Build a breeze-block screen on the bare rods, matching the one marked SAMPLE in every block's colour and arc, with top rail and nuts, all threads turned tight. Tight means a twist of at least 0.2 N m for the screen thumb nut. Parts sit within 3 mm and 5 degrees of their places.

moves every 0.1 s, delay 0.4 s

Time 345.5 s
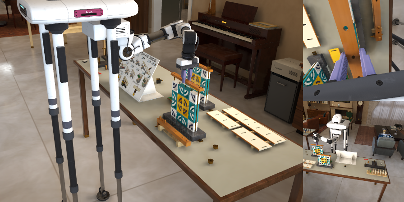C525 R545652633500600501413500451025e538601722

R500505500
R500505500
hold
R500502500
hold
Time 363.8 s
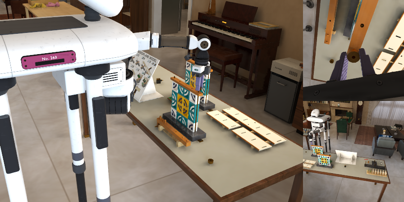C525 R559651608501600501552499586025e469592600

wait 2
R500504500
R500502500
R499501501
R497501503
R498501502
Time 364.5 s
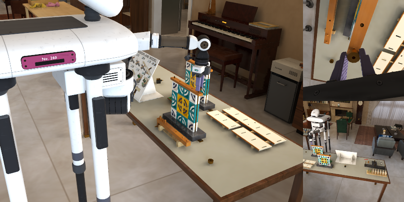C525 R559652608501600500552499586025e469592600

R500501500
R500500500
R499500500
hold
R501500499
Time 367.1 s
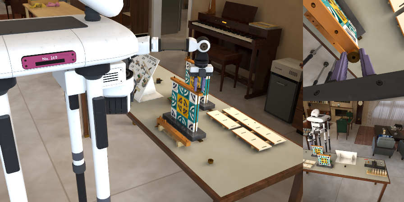C525 R559654608500600500599500489025e469600603

R498502500499556501500
R498502500499556501500
R498502500499556501500
R498502500499556501500
R498502500499556501500
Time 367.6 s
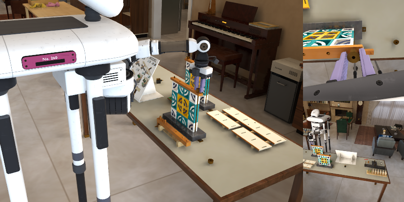C525 R559653608500600501547500412025e470605604

R498502500499556501500
R498502500499557501500
R499502500499557501500e501500500
R499502500499556501500e500494499
R499502500499556501500
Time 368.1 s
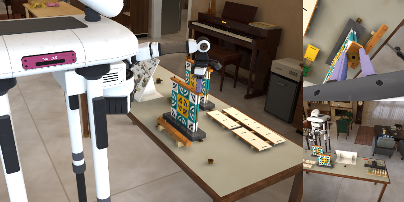C525 R559653608501600500446501416025e470608604

R499502500499556501500
R499502499499556501500
R499502499499556501500
R499502499499556502500e501502500
R499502499499556502500e500490498
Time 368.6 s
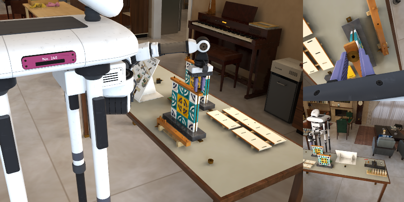C525 R559654608501600500400501497023e470608604

R498502499499556501500
R498502500499553501500
R498502500499535502500
hold
R498502500500503501500
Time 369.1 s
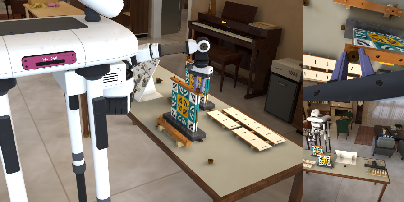C525 R559654608501600500441500581023e470608604

hold
hold
R498502500500500501511
hold
hold
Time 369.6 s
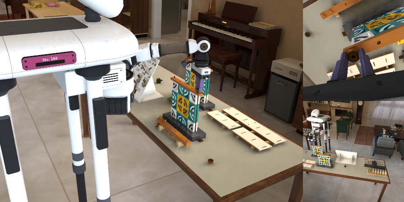C525 R559654608501600500469500595023e470609604

hold
hold
hold
R500499500500495500500
R500498500500488500500
R500498500500474500500
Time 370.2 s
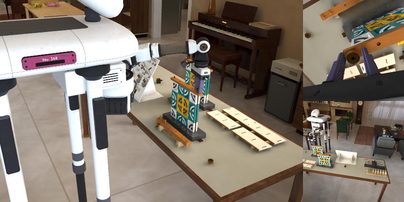C525 R558654608500600500469500595034e470609604

R500499500501458500500
R500500500501447500500
R500500500501442500500
R500500500501441499500
R500500500501441499500
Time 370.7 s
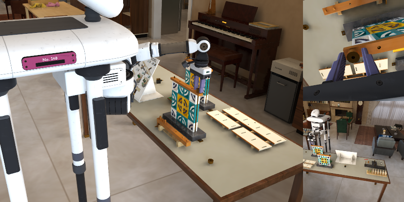C525 R559654608500600500438500579034e470607604

R500500500500442500500
R501500500500442500500
R501500500501442500500
R500500500501441500500
R500499500501441499500
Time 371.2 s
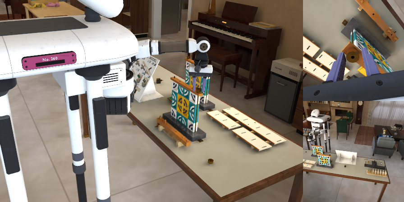C525 R558654608500600500401500489034e469603603

R500500500501441499500
R500500500501442500500
R500500500500442500500
R500499500500442499500
R500500500501441499500e499501501
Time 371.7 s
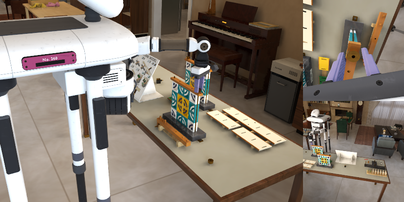C525 R559654608500600500457500410034e469597602

R500500500501441500500
R500501500501441500500
R500500500501442500500e500498499
R500500500501442500500e499504501
R500500501500441499500
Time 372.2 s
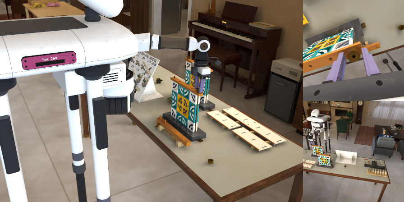C525 R559654608500600500555500416034e469594601

R500500500500441500500e500500500
R499499499501442500500e500503501
R500500500501442500500
R500500500501441500500e500502501
R500500500500441500500
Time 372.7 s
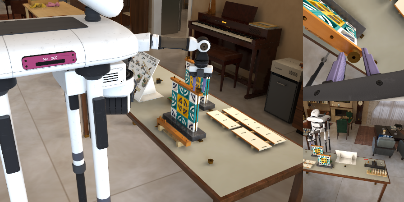C525 R559654608500600500599500513034e469593600

R501500500500454500500e500501500
R500500501500475500500
R500500500
hold
R500500500500501500466
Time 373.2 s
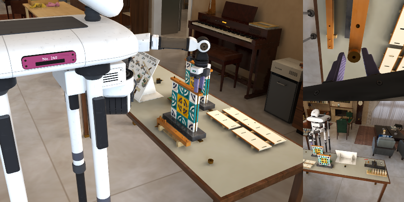C525 R559654608500600500554500584034e469593600

hold
hold
hold
hold
hold
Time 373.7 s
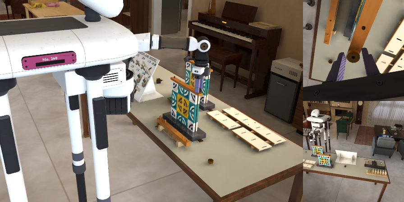C525 R559654608500600500549501587034e469593600

R500500500500512500500
R500500500500532500500
R500500500500549500500
R500500500500555500500
R500500499499556500500
